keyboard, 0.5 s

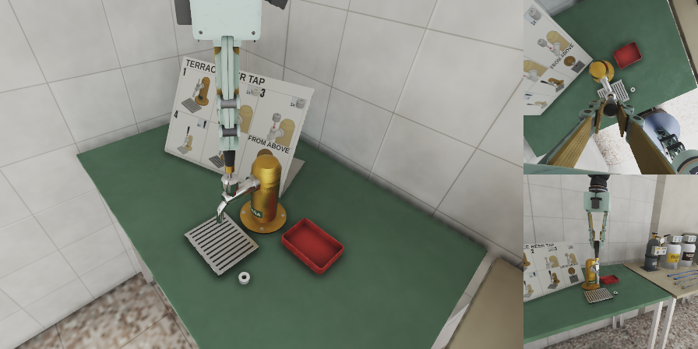R -47 263 418, -1 100 0, 16 0 -99, 28. Camera 558, 3 65 76, 100 -4 0

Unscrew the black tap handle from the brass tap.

> q38 z10
